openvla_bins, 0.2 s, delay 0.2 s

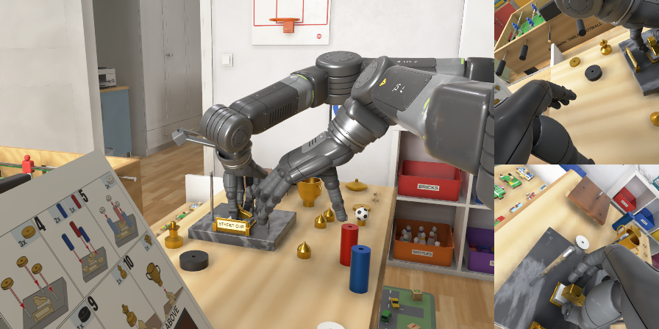R -17 97 940, -1 96 27, 34 -25 91, 28, tips 15 25 124, 23 68 125, 6 68 125, -10 41 66, -22 40 59. L 86 74 694, 2 92 38, 99 3 -13, 96, tips 15 12 123, 21 -106 124, 4 -106 125, -13 -107 122, -28 -104 102. Base. Camera 1125, 0 -97 -25

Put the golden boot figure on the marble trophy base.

128 99 121 128 128 128 74 128 128 128 128 128 128 128 128 128 128 128 128 128 127 129 128 128 128 128 128 128 255 128 128 128 128 128 128 128 128 128 128 128 128 128 128 128 128 128 128
